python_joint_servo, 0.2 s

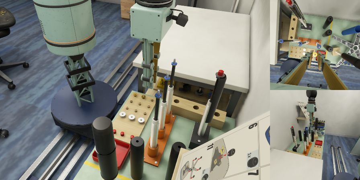R joints 86 45 106 1 29 -36, 82 -753 390, 1 1 -100, -78 -63 -1, 21. Torso joints 218. Base. Camera -213 -1197 799, 36 67 -65, 88 -48 0
arm.servo_j([1.505, 0.793, 1.853, 0.018, 0.505, -0.629])
arm.gripper.move(0.021)
torso.move(0.218)
base.move(0.000, 0.000, 0.000)

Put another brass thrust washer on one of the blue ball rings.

arm.servo_j([1.499, 0.810, 1.784, -0.001, 0.550, -0.606])
arm.gripper.move(0.013)
